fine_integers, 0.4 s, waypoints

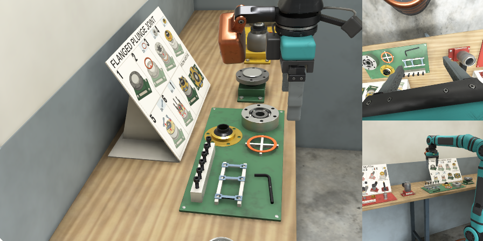R 564 30 1070, 1 0 -100, 2 100 0, 92. Camera 654 687 1427, 13 -85 -51, -99 -11 -8
56413,2959,107008,256,31311,6,9200

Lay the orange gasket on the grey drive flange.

55890,-10429,97184,5534,27882,-882,9200
